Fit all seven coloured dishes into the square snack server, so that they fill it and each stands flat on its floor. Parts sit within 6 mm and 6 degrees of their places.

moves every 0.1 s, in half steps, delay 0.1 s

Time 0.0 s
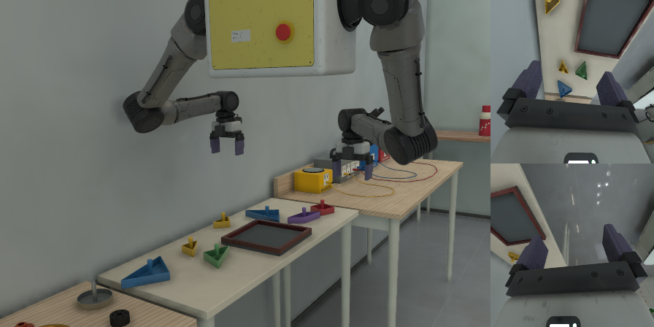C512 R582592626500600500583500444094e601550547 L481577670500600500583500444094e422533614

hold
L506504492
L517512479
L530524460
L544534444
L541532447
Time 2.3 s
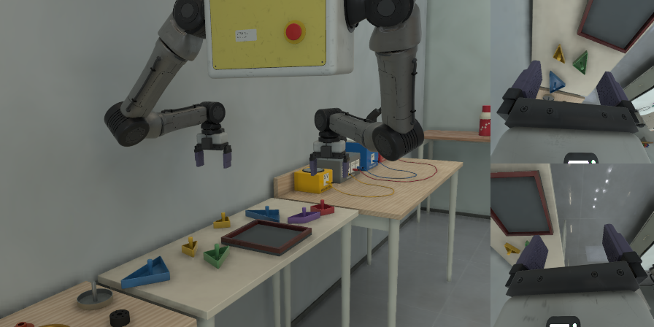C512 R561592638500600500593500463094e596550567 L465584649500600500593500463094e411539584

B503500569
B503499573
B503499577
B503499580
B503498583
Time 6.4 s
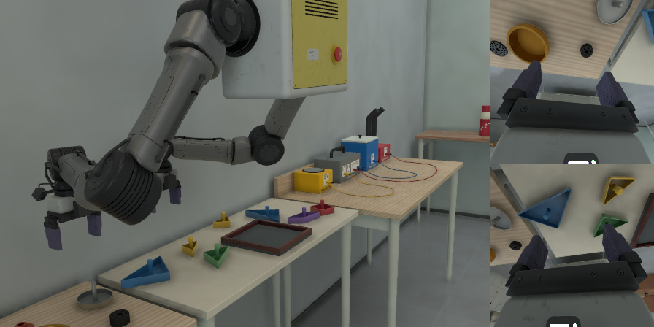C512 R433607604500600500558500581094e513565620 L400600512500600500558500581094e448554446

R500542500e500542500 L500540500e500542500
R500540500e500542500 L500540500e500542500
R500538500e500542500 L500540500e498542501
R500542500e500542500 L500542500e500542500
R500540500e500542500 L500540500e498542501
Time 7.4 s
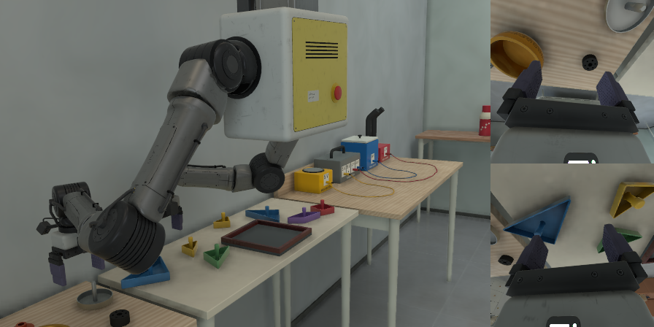C512 R434627603500600500558500581094e513586620 L400619512500600500558500581094e448574446

hold
hold
R500502500
R500502500500500500460 L500502500
R496500495500504500460
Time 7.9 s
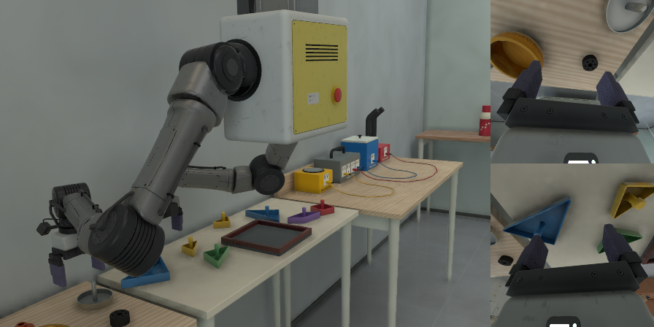C512 R434627604500600500558500581094e513585620 L400619512500600500558500581094e448574446

R495500489500508500460
R489500476500518500460
R486500465500526500460
R482500457500532500460
R481502455500532500500
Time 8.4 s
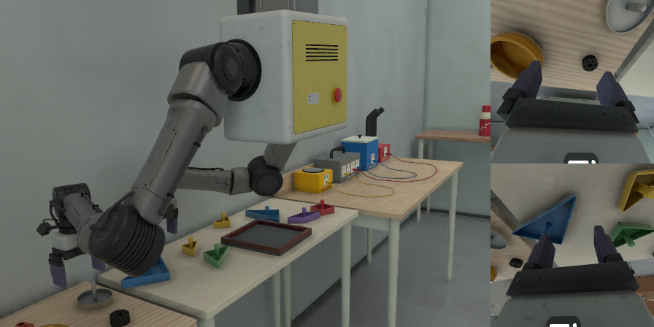C512 R431627598500600500570500572058e510586613 L400619512500600500558500581094e448574446

R481502455500532500500
R482504457500532500500
R482512459500532500500
R483522463500528500500
R488532474500520500500
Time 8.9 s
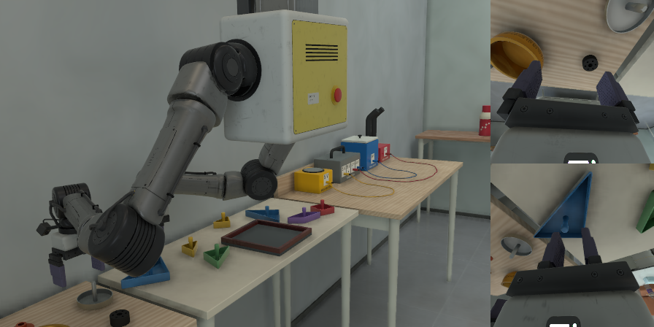C512 R426629587500600500588500548031e506585601 L400619512500600500558500581094e448574446

R494534485501512502500
R498528494
R499520498
R499510498500500500500
hold
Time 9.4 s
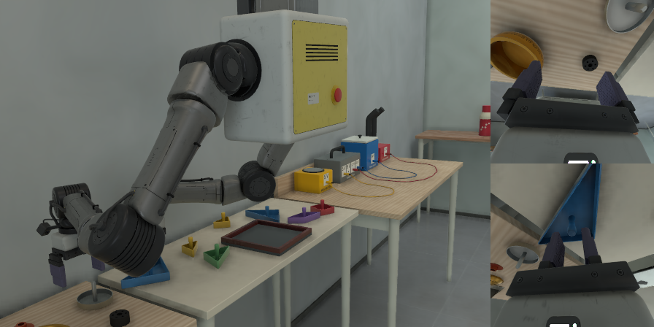C512 R425636584500600500591500541031e505585598 L400619512500600500558500581094e448574446

R500500500
hold
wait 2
R500512500
R500526500
R500534500
